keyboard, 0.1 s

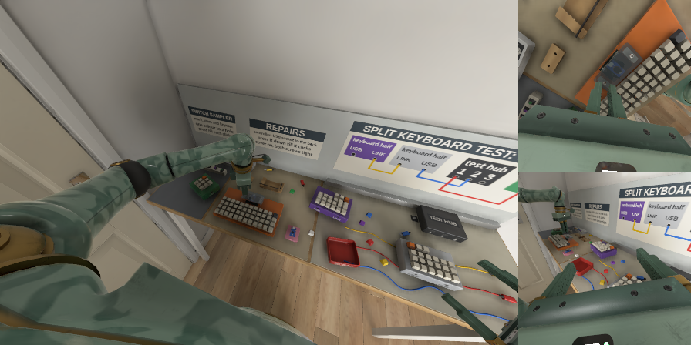R 452 433 79, -48 9 87, 84 -24 48, 110. L -55 530 404, -1 100 0, 12 0 -99, 13. Base. Head 21 47. Camera 598, 0 73 68, 100 0 0

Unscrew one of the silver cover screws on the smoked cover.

-
